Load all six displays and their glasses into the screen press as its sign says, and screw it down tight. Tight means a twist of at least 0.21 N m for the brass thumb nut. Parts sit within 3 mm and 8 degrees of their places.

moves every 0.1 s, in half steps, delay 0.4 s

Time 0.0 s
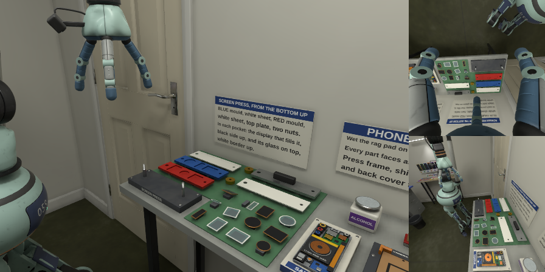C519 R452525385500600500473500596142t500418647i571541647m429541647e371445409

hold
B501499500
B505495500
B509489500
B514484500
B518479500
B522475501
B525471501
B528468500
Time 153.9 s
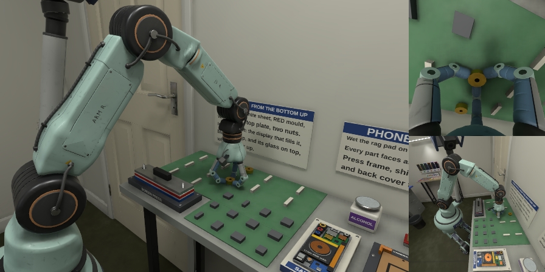C519 R519612439500600500438500579026t500479631i518510632m482510632e466499392

R436434456500430500500
R420452444500412500500
R410470436498402500500
R408482434498400500500
R418492442498408500500
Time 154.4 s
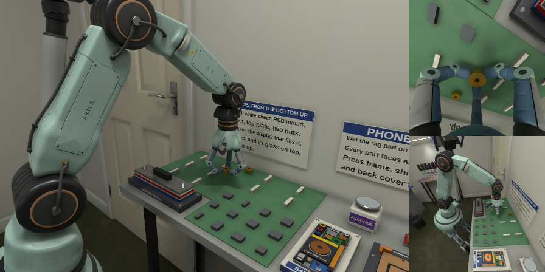C519 R516601437500600500427500569026t500479631i518510632m482510632e458492386

R427498451498418502500
R448500464498442502500
R466500477500464502500
R484500488500482502500
R495500497498494500500
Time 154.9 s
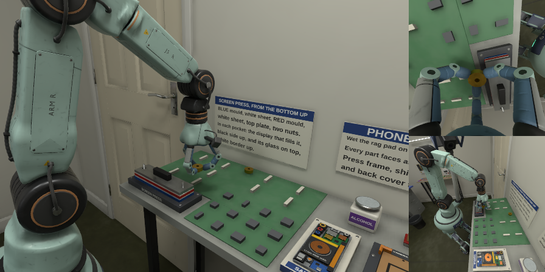C519 R491591419501600500401501483026t500479631i518510632m482510632e437484368

hold
hold
R500516502500492502500
R500530502500486502500
R500530502500490500500
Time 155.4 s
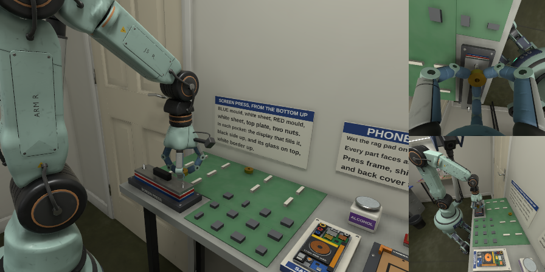C519 R483591414500600500412500453026t500479631i518510632m482510632e430483362

R500522500
R500512500t500503499i494496496
R500504500
hold
hold
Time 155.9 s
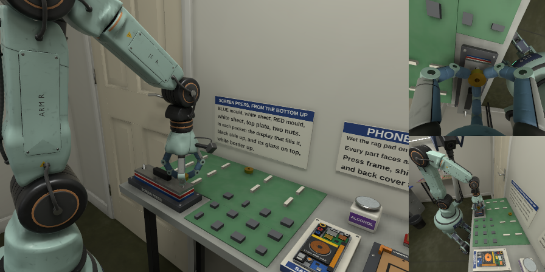C519 R483596414499600500415499447026t500479631i518510632m482510632e433483364

R500508502500498500500
R500514502500506500500
R500512500500550500500t500502498i495497497m504498498
R500504500500594500500t500503499i494497497
R500502502500616500500t500503499i493497497m504497498
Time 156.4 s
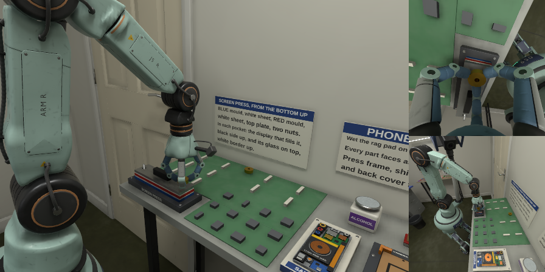C519 R483598414500600500415500447026t500479632i519510632m482510632e434483365

R500502502500618500500
R500502502500620500500m504497498
R500502502500620500500
R500502500500620500500
R498502500500620500500
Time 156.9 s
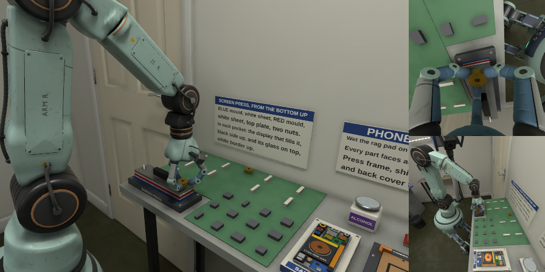C519 R483600414500600500400500502026t500479631i520509632m483510631e435483366

R498502502500618500500
R498502502500618500500
R498502502500618500500
R498502502502620500500
R498500502502620500500
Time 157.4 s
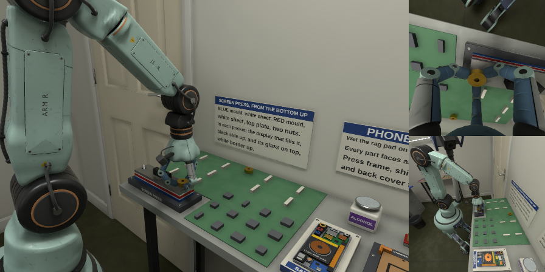C519 R483600414500600500459500591026t500478632i519509632m482509631e435483366

R498500502500620502500
R498502502500620502500
R498502502500620500500
R498500502500620500500
R501500504500618500500
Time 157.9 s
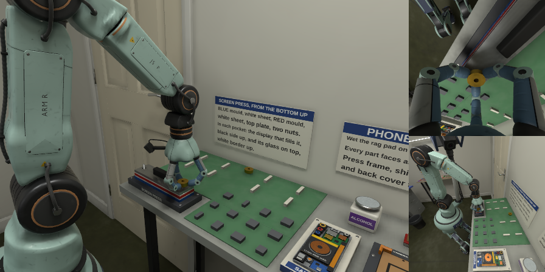C519 R483600414500600500564500577026t500478632i518509631m481509632e434483366

R501502504500618500500
R501502504500620500500
R500500502500618500500
R500500502500618500500i496496497m507497497
R500500502500620500500
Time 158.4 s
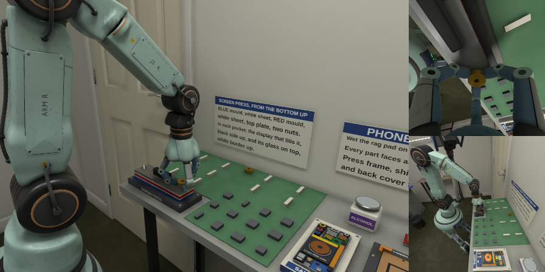C519 R483600414500600500597500476026t500479632i518510632m481509632e435483366

R500502502500618500500t500502499i496497498m505498498
R501502504500618500500t500501499i498499499m501499499
R500500502500604500500t500499500i500501500m498500500
R500500502500520498500t500497500i502502500m497501500
R500502502500432498500t500497500i501501500
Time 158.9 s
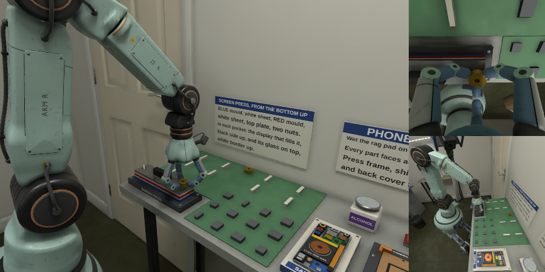C519 R483600414499600500520500402026t500479632i519510632m482510632e435483366

R500502500500390500500
R500500500498380500500m499500500
R500500500498378500500
R500500500500380500500
R500500500500382500500m500501500
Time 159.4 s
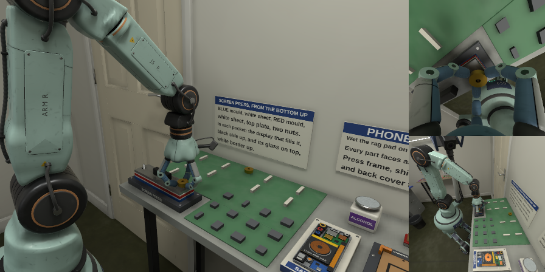C519 R483600414500600500481500402032t500477632i521512632m479511632e435483366

R500500500500382500500t500499501m501501500
R500500500500382500500
R500500500500380500500
R500500500500380500500
R500500500498382500500i500501500
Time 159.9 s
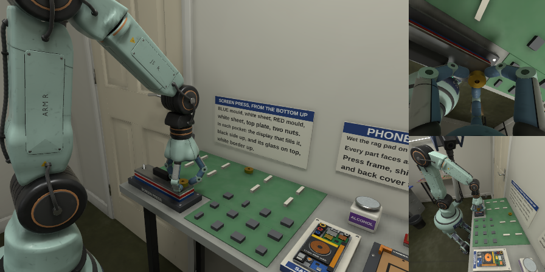C519 R483600414500600500573500432033t500476632i521512632m478511632e435483366

R500500500498382500500i501501500
R500500500500382500500
R500500500500382500500
R500500500500380500500
R500500500500380500500
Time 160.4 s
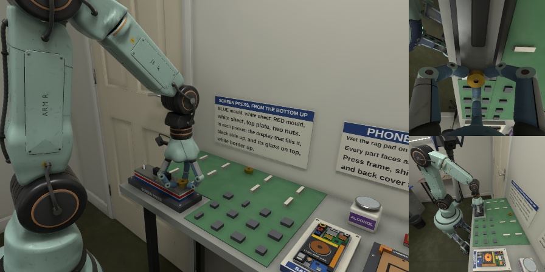C519 R483600414500600500593500537033t500475632i521512632m478512632e435483366

R500500500500382500500
R500500500500382500500
R500500500500382498500
R500500500500382498500
R500500500500380500500
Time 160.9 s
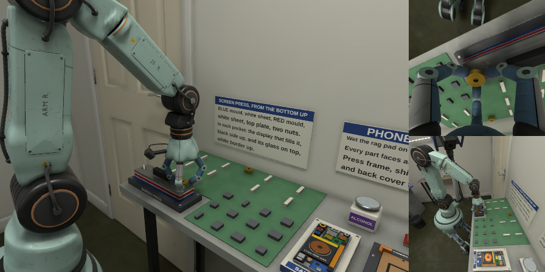C519 R483600414500600500496500600034t500475633i522513632m478512632e435483366

R500500500498380500500
R500500500500382500500t500505500i496498500m504498500
R500500500500380500500
R500500500500398498500t500505500i501500500m504498500
R500500502500480500500t500499500i502500500m504498500
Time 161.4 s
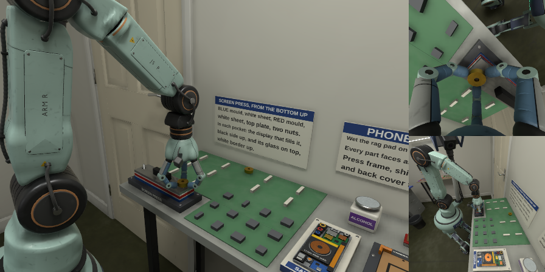C519 R483600414500600500408500540034t500475633i522513632m478512632e435483366

R500500500500570500500t500499499i498498499m501500499
R500500500500612500500t500502498i494496498m503498498
R500500500500618500500t500505497i491495496m505497496
R500500500500620500500t500506497m506496496
R500500500500618500500i492497496
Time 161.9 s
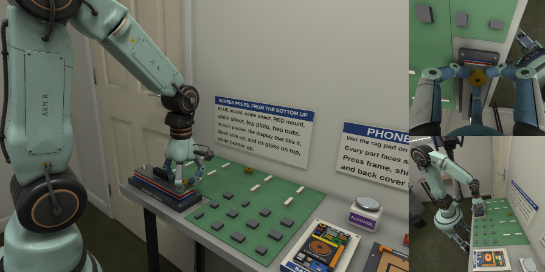C519 R483600414500600500410500457028t500479633i521513633m482510633e435483366

R500500500500618500500
R498498502500618500500m505496497
R498498502500620500500
R498500502502620500500
R498500502502620500500
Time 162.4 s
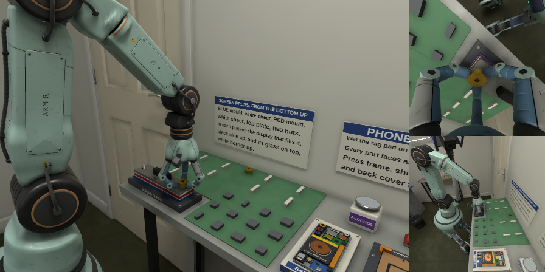C519 R483600414500600500423500564027t500478632i520510632m483510632e435483366

R498498502500620500500
R498498502500620500500
R498500502500620500500
R500498502500618500500
R500498502500620500500
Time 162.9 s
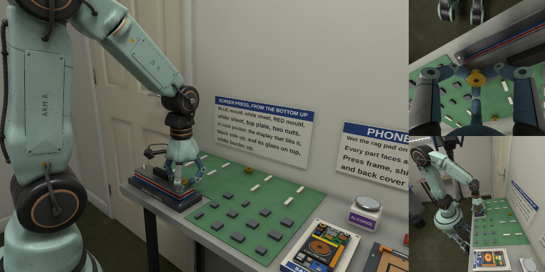C519 R483600414500600500513500599026t500478632i519510632m482509632e435483366

R500498502502618500500
R498498502502620500500
R498498502500618500500
R500498502500618500500
R500498502500620500500t500504498i495497497m507494496
